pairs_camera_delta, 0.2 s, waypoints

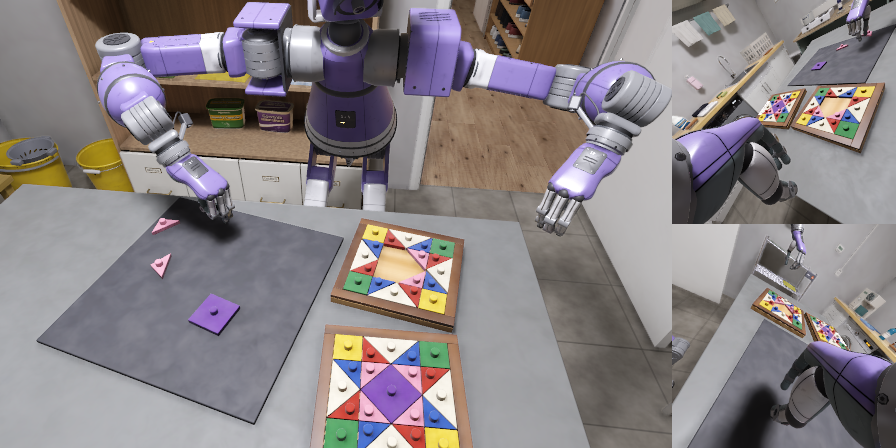R -247 -20 872, 0 74 67, 87 33 -37, 14, tips 15 27 125, 15 67 125, 7 44 74, -10 40 66. L 381 -11 740, -1 74 67, 73 -45 51, 25, tips 15 -27 124, 21 -67 125, 4 -67 125, -12 -67 122. Base. Camera 638, 1 -74 -67

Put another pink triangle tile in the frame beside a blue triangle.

R: position x=-54 y=-7 z=+7 rotation rx=+0.1 ry=+4.8 rz=+5.1 grip=+1 thumb thumb_x=+0 thumb_y=+0 thumb_z=+0 index index_x=+0 index_y=+0 index_z=+0 middle middle_x=+0 middle_y=+0 middle_z=+0 ring ring_x=+0 ring_y=+0 ring_z=+0 | L: position x=+0 y=+0 z=+0 rotation rx=+0.0 ry=+0.0 rz=+0.0 grip=-1 thumb thumb_x=+0 thumb_y=+0 thumb_z=+0 index index_x=+0 index_y=+0 index_z=-1 middle middle_x=+0 middle_y=+1 middle_z=+0 ring ring_x=+0 ring_y=+0 ring_z=+0 | base forward=+0 left=+0 turn_left=+0.0
